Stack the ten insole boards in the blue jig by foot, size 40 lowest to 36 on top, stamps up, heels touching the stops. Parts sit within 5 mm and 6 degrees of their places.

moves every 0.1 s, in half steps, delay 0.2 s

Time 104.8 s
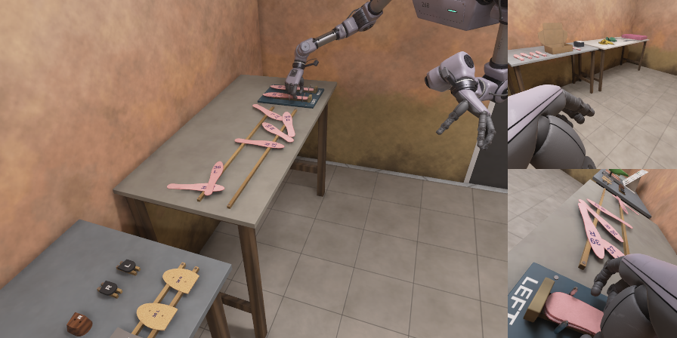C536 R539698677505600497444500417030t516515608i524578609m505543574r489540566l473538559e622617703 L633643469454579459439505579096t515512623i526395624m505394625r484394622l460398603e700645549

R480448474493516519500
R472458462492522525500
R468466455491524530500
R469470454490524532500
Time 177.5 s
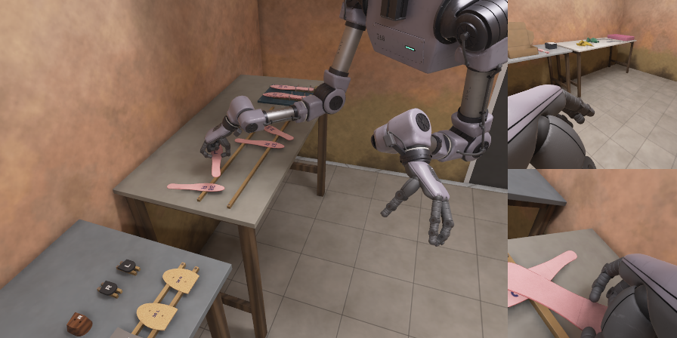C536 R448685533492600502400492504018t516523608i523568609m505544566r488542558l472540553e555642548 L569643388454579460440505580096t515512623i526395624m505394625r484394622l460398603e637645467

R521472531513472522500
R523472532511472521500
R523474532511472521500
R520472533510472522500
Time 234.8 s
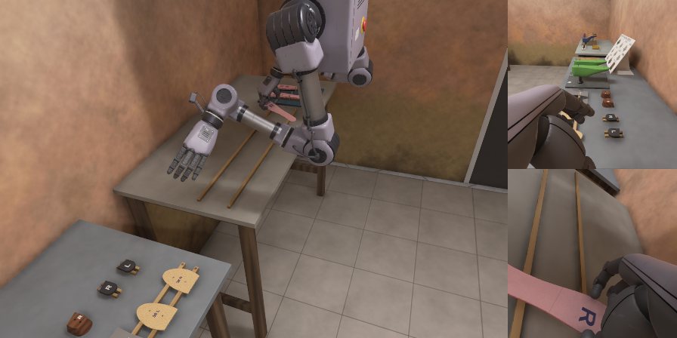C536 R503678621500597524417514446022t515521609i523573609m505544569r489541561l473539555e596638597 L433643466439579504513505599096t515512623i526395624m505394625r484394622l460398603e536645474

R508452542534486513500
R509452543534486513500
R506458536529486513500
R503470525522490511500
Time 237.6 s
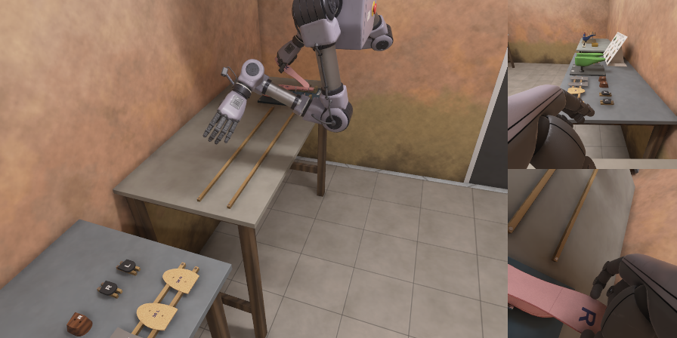C536 R525661683479579558424524440023t515521609i523573609m505544569r489541561l473539555e629626656 L453643512439579504513505599096t515512623i526395624m505394625r484394622l460398603e556645521

R499508509495498497500
R500516519489494496500
R503526534479490492500
R504536544472488488500
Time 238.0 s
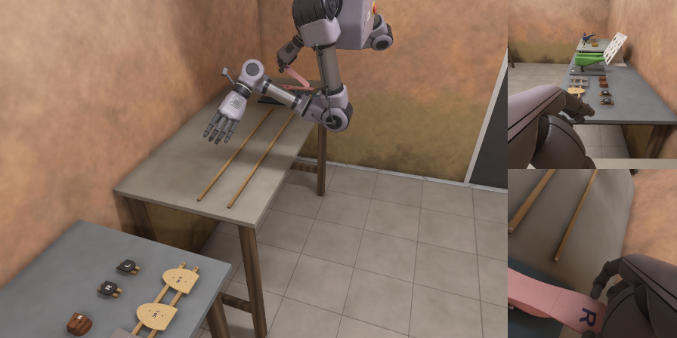C536 R525662684480581556425523439022t514521608i523573609m505544568r489541560l473539555e630622663 L453643512439579504514506599096t515512623i526395624m505394625r484394622l460398603e556645521

R504540551469486486500
R502542555468486483500
R502542555468488483500
R500542551468488483500
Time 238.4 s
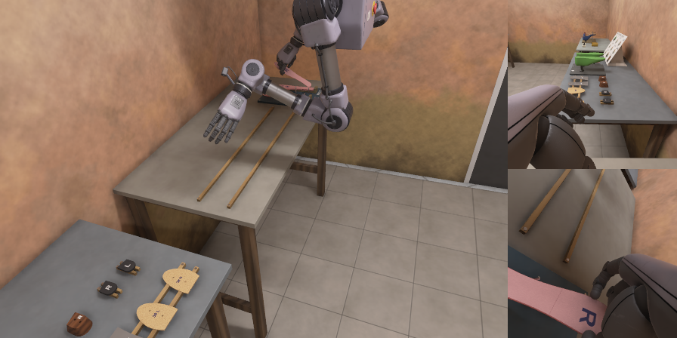C536 R526670693483591537433517428022t514521608i523573609m505544568r489541560l473539555e626603687 L453643512439579504514505599096t515512623i526395624m505394625r484394622l460398603e556645521

R502544550469486481500
R501544549469484481500
R501544549470484480500
R498542546472486481500
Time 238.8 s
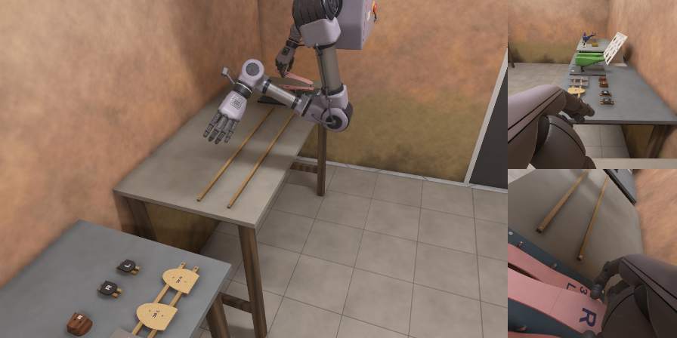C536 R527679703493599516441508419022t514520608i523573609m505544568r489541560l473539555e612614687 L453643512439579504513505599096t515512623i526395624m505394625r484394622l460398603e556645521

R500534535480490483500
R501522522487494487500t502504499
R503512511493496491500
hold
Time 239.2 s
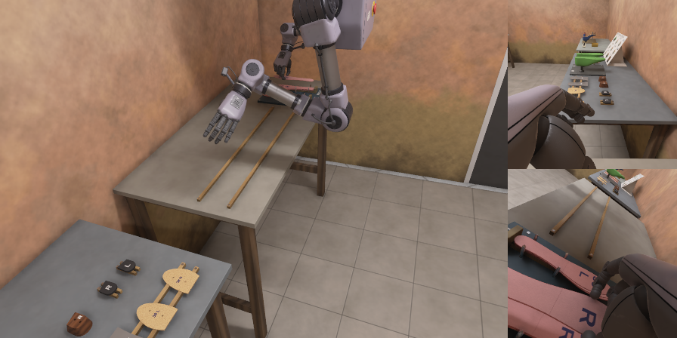C536 R527687711503600497449499414022t514520608i523573609m505544568r489541560l473539555e593623685 L453643512439579504513506599096t515512623i526395624m505394625r484394622l460398603e556645521

hold
hold
R500506500
R500512500
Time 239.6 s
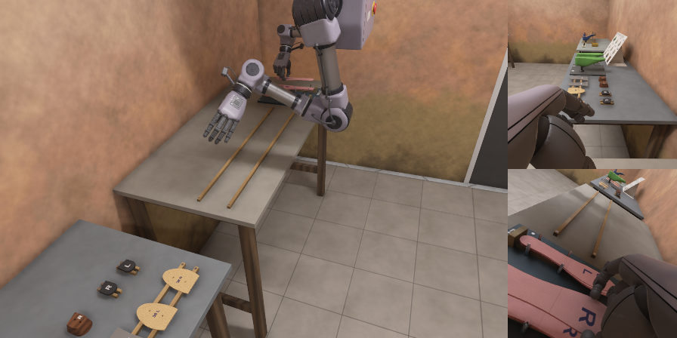C536 R527688712506600495450499413023t515520608i523573609m505544568r488541560l473539555e591623684 L453643512439579504513505599096t515512623i526395624m505394625r484394622l460398603e556645521

R500520500
R500526500
R500530500
R500528500
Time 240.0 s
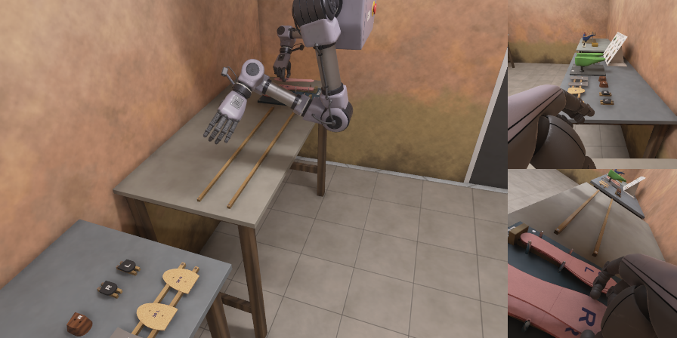C536 R527690712506600495450499413023t515520608i523573609m505544568r489541560l473539555e590624684 L453643512439579504513505599096t515512623i526395624m505394625r484394622l460398603e556645521

R500526500
R501522498
R505516499
R507512497
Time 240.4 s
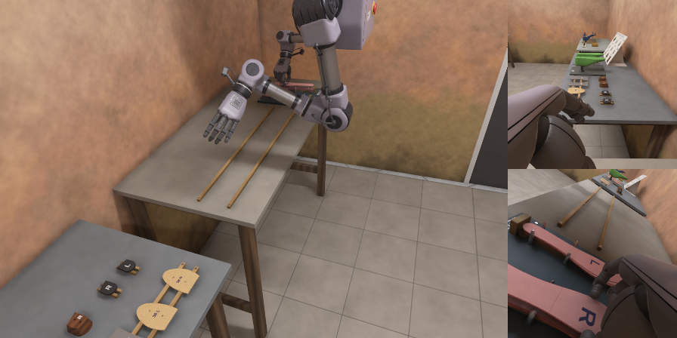C536 R527696712506600495450499413023t515520608i523573609m505544568r489541560l473539555e587626682 L453643512439579504513506599096t515512623i526395624m505394625r484394622l460398603e556645521

R508506498501500498500
R507502497
hold
R505502499500500500500
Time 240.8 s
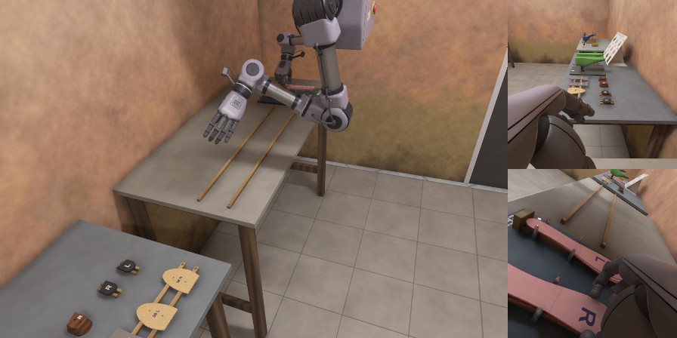C536 R528699711506600496450500413023t515520608i523573609m505544568r489541560l473539555e587627681 L453643512439579504513505599096t515512623i526395624m505394625r484394622l460398603e556645521

hold
hold
hold
Rt500503499
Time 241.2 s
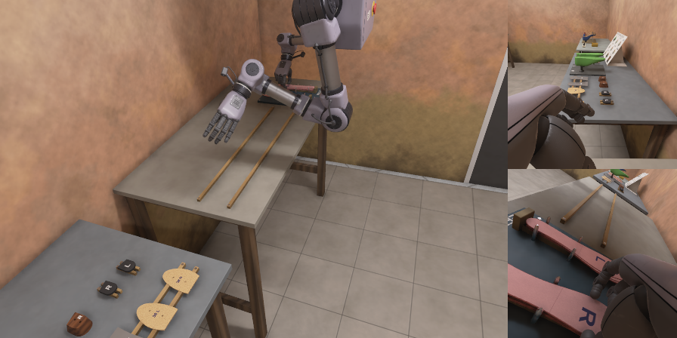C536 R528699711506600496450500413023t515521608i523573610m505544568r488541560l473539555e587627681 L453643512439579504513505599096t515512623i526395624m505394625r484394622l460398603e556645521

Rt500501500i500498500
Rt501500500i500501500
Rt500499500
hold
R503500499t500498500i500501500
Rt500497500i500502500m500500501r500500501
Rt500495501i500504501m500500503r500499503l500499502
Rm500500505r500499504l500499504
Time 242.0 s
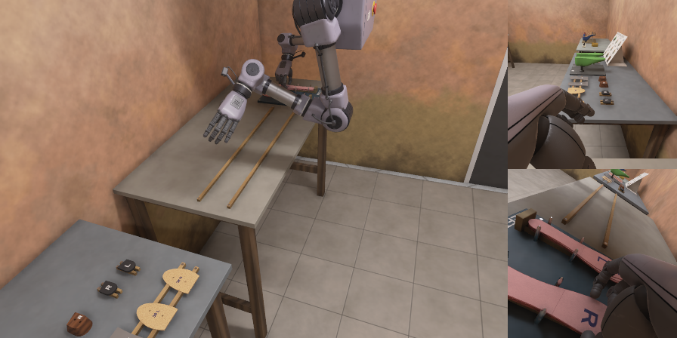C536 R529699711507600496450500413025t515519608i523574610m505544568r489541560l473539555e587627681 L453643512439579504514505599096t515512623i526395624m505394625r484394622l460398603e556645521

Rr500499504
Rm500500503r500500503
R500498500l500500501
R500494500m500500501l500500501
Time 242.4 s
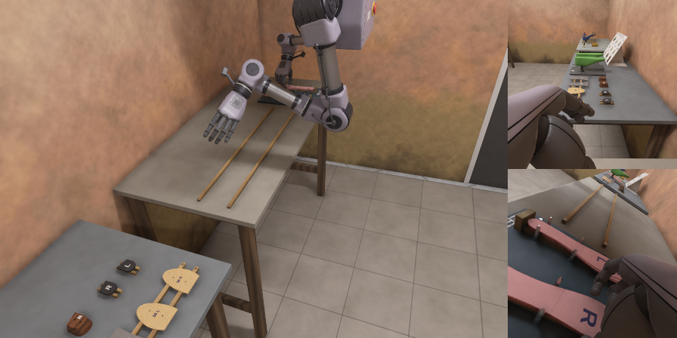C536 R529699711507600496450500413030t515515609i524578611m505543572r489540564l473538558e587627681 L453643512439579504513505599096t515512623i526395624m505394625r484394622l460398603e556645521

R500482500
R500470500
R502454501
R502442501
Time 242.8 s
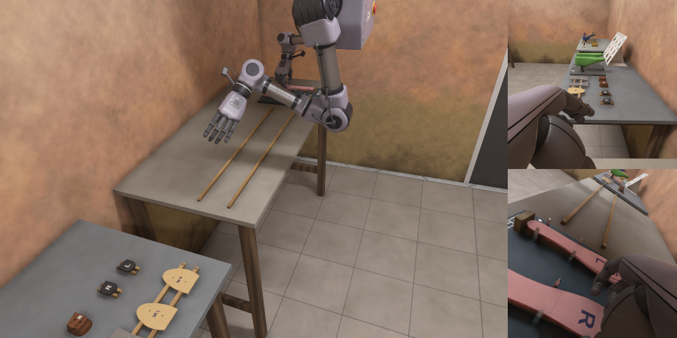C536 R528696711506600496450500413031t515515609i524578611m505543574r489540566l473538559e589626682 L453643512439579504513505599096t515512623i526395624m505394625r484394622l460398603e556645521

R500446500
R500460500
R500478500
hold
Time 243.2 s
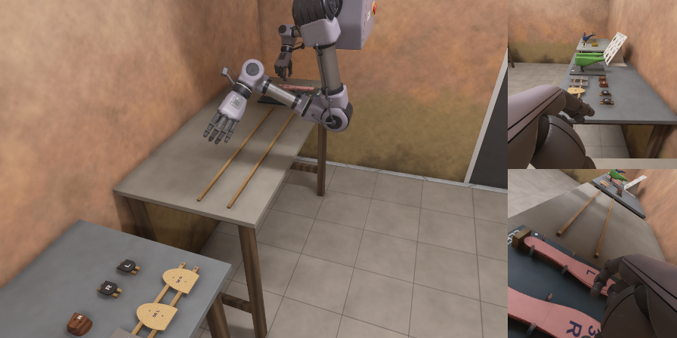C536 R529686711507600496450500413031t515515609i524578611m505543574r489540566l473538559e595622686 L453643512439579504514505599096t515512623i526395624m505394625r484394622l460398603e556645521

hold
R498500499
hold
hold
R498500499
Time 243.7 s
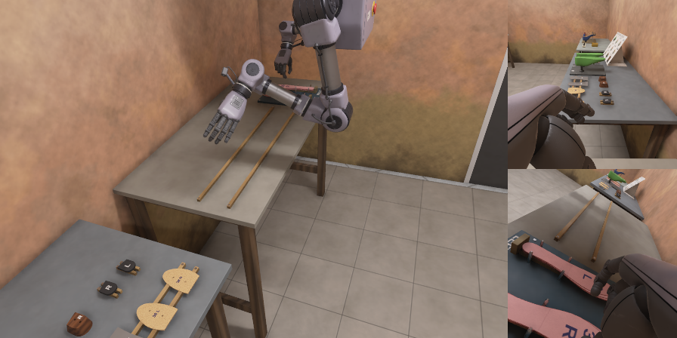C536 R528684711506600496450500413031t515515609i524578611m505543574r489540566l473538559e595621686 L453643512439579504513505599096t515512623i526395624m505394625r484394622l460398603e556645521

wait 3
R500484500t500497503i500503503
R500470500500502500500t500494508i500506508
R497460501498512499500t500491512i500509512
R496462500497520498500t500491512i500510512
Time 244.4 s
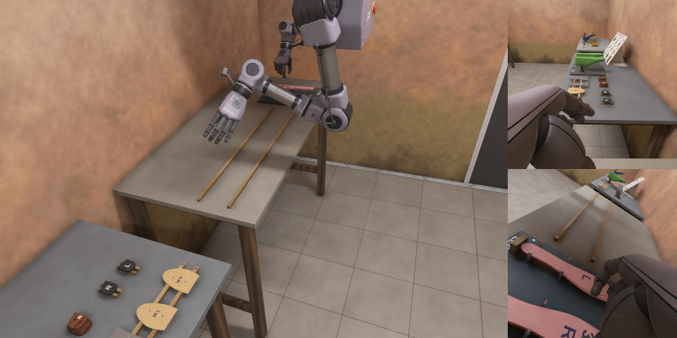C536 R528682711506600496450500413033t515513611i524580612m505543574r489540566l473538559e597619687 L453643512439579504513505599096t515512623i526395624m505394625r484394622l460398603e556645521

R497472498495530497500t500489508i501510507
R497484498493536496500t501491503i501509502
R494490499492540498500
R494490499492540498500t500496500i500503500
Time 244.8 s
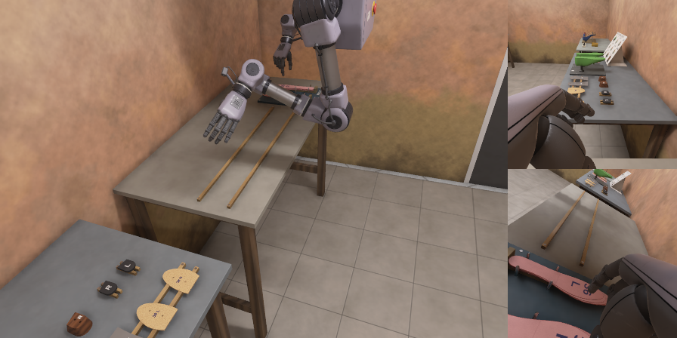C536 R527675711507600493439499421050t515502624i525592626m505543574r489540566l473538559e601615690 L453643512439579504514505599096t515512623i526395624m505394625r484394622l460398603e556645521

R496490500492540498500
R497492498493540500500
R495492497493540500500
R495492497493538500500
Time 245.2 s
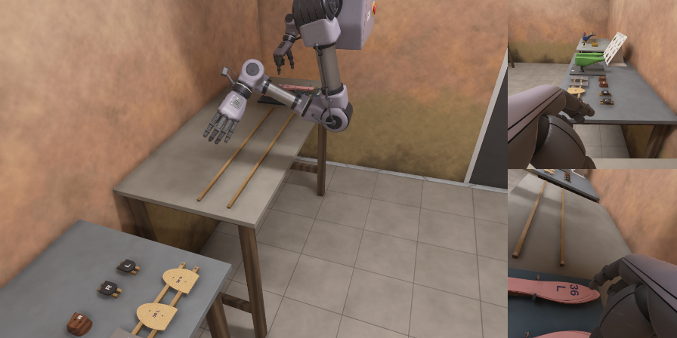C536 R526673710507599486419497441060t515495625i525598626m505543574r489540566l473538559e608609693 L453643512439579504514505599096t515512623i526395624m505394625r484394622l460398603e556645521

R494490499493538500500
R496490500492540502500
R497490498492540502500
R497492498492540502500
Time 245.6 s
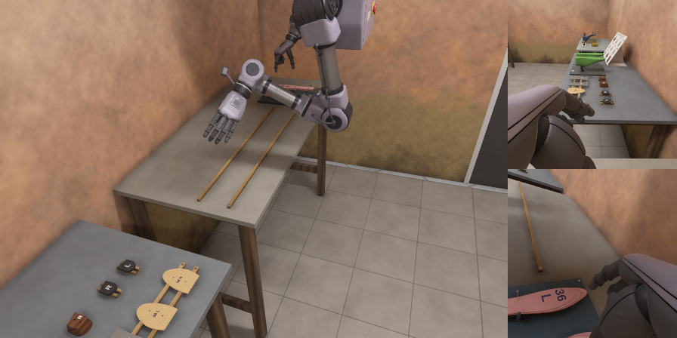C536 R525671709502598479406495467060t515495625i525598626m505543574r489540566l473538559e615600695 L453643512439579504514505599096t515512623i526395624m505394625r484394622l460398603e556645521

R495492497493540503500
R496492500493540503500
R497492498493540503500
R497492498493540503500
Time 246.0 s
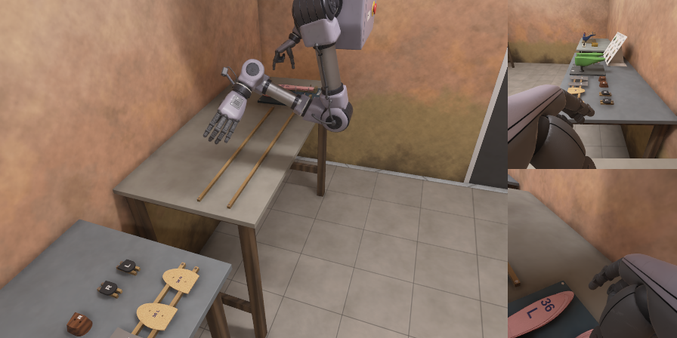C536 R524669709493596474400492500060t515495625i525598626m505543574r489540566l473538559e620586699 L453643512439579504514505599096t515512623i526395624m505394625r484394622l460398603e556645521

R496490495494538506500
R494490494494536506500
R495492492494536506500
R496492495494540506500
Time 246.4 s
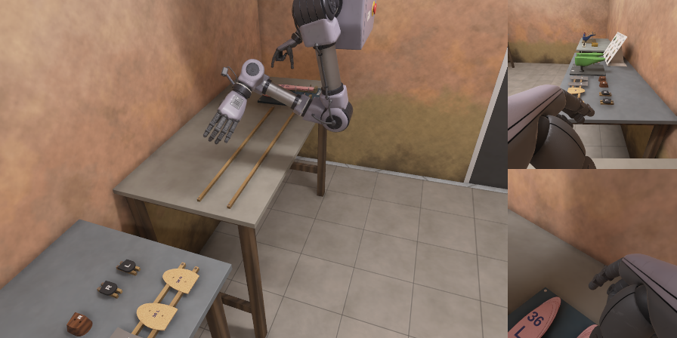C536 R523667708483595473404490527060t515495625i525598626m505543574r489540566l473538559e622581699 L453643512439579504514505599096t515512623i526395624m505394625r484394622l460398603e556645521

R496490495493540508500
R495490497495540509500
R496492495496540507500
R496492495496540507500
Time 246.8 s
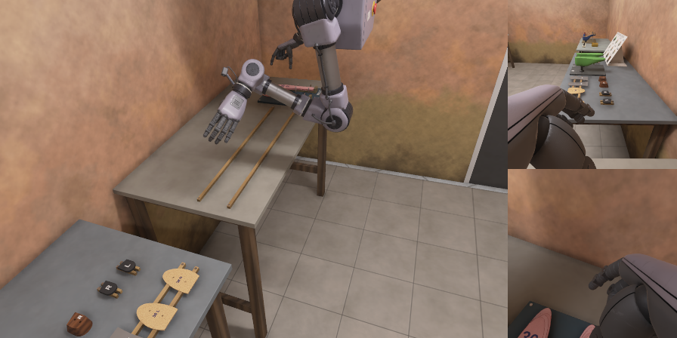C536 R521665707472593475416489553060t515495625i525598626m505543574r489540566l473538559e629590692 L453643512439579504513505599096t515512623i526395624m505394625r484394622l460398603e556645521

R496490495498540508500
R496490495498540508500
R496492495498540508500
R494492494498540508500
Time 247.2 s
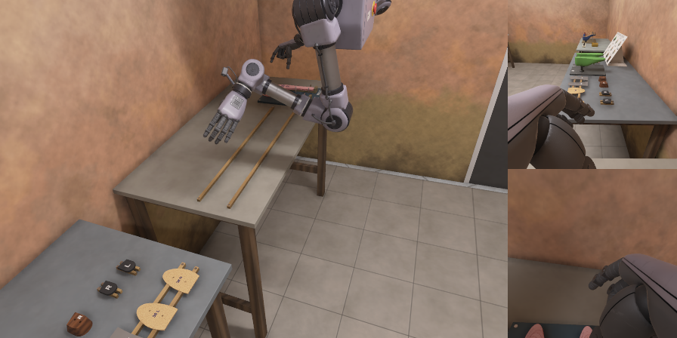C536 R520663706461591483435486575060t515495625i525598626m505543574r489540566l473538559e633601682 L453643512439579504513505599096t515512623i526395624m505394625r484394622l460398603e556645521

R495490492499540509500
R495490492500538507500
R495492492500538507500
R492492493500540507500
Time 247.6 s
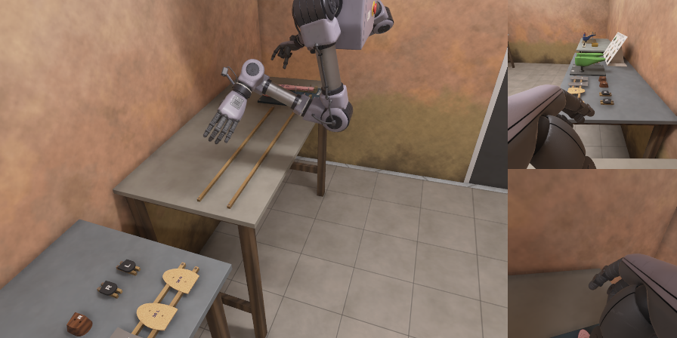C536 R519661706453588494460484590060t515495625i525598626m505543574r489540566l473538559e631619666 L453643512439579504513506599096t515512623i526395624m505394625r484394622l460398603e556645521

R495492492500540507500
R494492494502540508500
R494492494503540507500
R492492493503540507500
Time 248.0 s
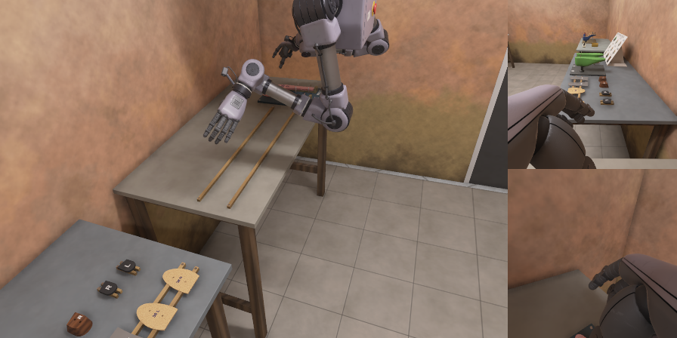C536 R518659705448585509488483598060t515495625i525598626m505543574r489540566l473538559e621635646 L453643512439579504513506599096t515512623i526395624m505394625r484394622l460398603e556645521

R492492493503540507500
R492492493503538507500
R492492493505540508500
R491492492506540506500
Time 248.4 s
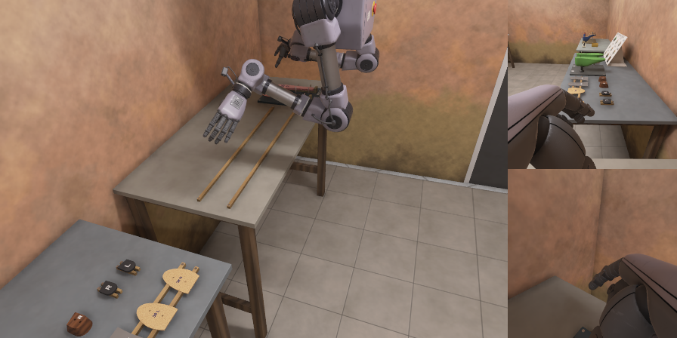C536 R517657704449583523514481597060t515495625i525598626m505543574r489540566l473538559e609642633 L453643512439579504513506599096t515512623i526395624m505394625r484394622l460398603e556645521

R492494493504532505500
R495496497503522502500
R500498500502514501500
hold
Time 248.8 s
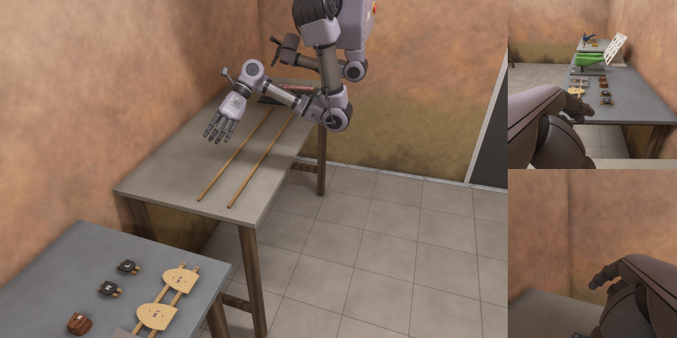C536 R515655703454579540542479588060t515495625i525598626m505543574r489540566l473538559e593646620 L453643512439579504513506599096t515512623i526395624m505394625r484394622l460398603e556645521

hold
hold
hold
hold
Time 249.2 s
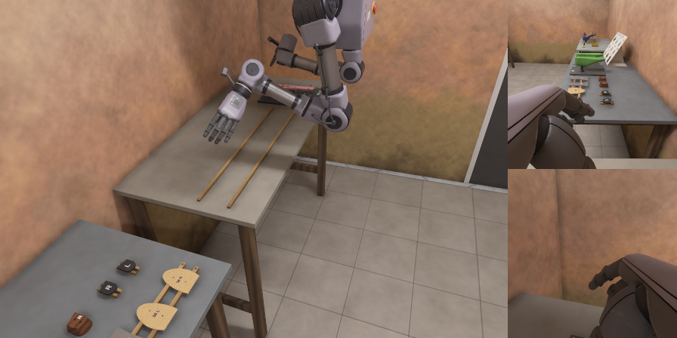C536 R515655703456579542546479587060t515495625i525598626m505543574r489540566l473538559e592646620 L453643512439579504513505599096t515512623i526395624m505394625r484394622l460398603e556645521

hold
hold
hold
hold
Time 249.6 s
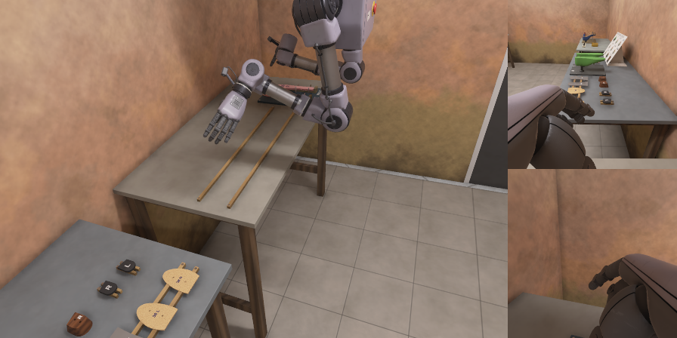C536 R515655703456579542545479587060t515495625i525598626m505543574r489540566l473538559e592646620 L453643512439579504513505599096t515512623i526395624m505394625r484394622l460398603e556645521

hold
hold
hold
hold
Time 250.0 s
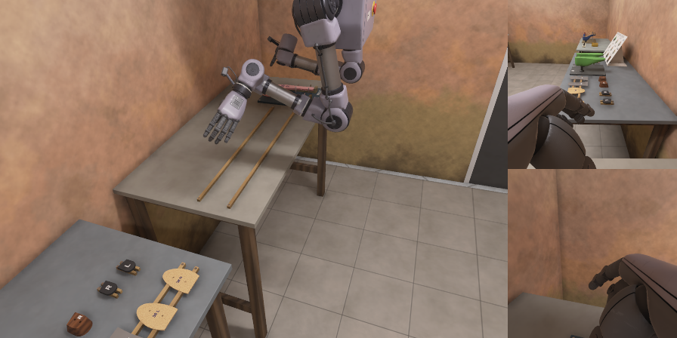C536 R515655703456579542545479587060t515495625i525598626m505543574r489540566l473538559e592646620 L453643512439579504513505599096t515512623i526395624m505394625r484394622l460398603e556645521

done
